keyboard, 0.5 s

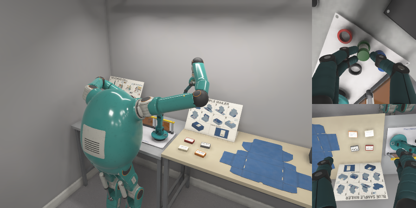R 259 538 1347, -1 100 0, -87 -1 49, 126, tips 0 -75 146, 12 74 147, -12 74 147. L -209 924 1678, -1 100 -1, -1 1 100, 23, tips 0 21 145, 12 -19 147, -12 -19 147. Base. Camera 985, 0 40 92, 100 -1 0

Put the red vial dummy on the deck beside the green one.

L> r39 z31 thumb 0 14 0 index 0 -14 0 middle 0 -14 0
